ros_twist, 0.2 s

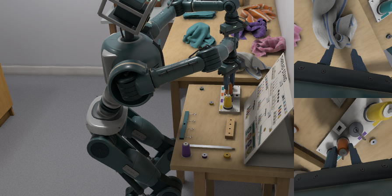R 448 120 66, 0 0 -100, -67 -74 0, 30. L 479 359 159, 1 1 -100, -84 -54 -1, 46. Base. Camera 290 -1539 1021, -12 85 -52, 99 8 -9

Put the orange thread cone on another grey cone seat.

right_twist: {linear: {x: 0.000, y: 0.000, z: 0.000}, angular: {x: 0.00, y: 0.00, z: 0.00}}
right_gripper: {position: 0.046}
left_twist: {linear: {x: 0.000, y: 0.000, z: 0.000}, angular: {x: 0.00, y: 0.00, z: 0.00}}
left_gripper: {position: 0.046}
cmd_vel: {linear: {x: 0.000, y: 0.000}, angular: {z: 0.00}}
